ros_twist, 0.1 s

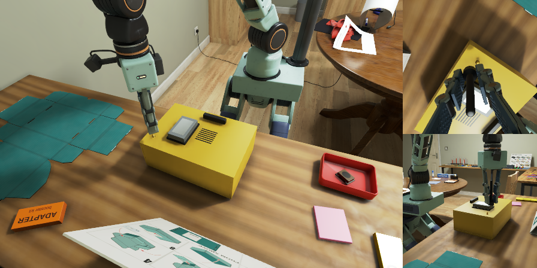R 550 -214 169, 1 0 -100, -75 -66 -1, 24. Base. Camera 905 56 545, -66 -25 -71, -32 95 -4

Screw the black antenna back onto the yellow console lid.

twist: {linear: {x: -0.023, y: -0.020, z: -0.036}, angular: {x: 0.05, y: 0.08, z: 1.26}}
gripper: {position: 0.000}
cmd_vel: {linear: {x: 0.000, y: 0.000}, angular: {z: 0.00}}
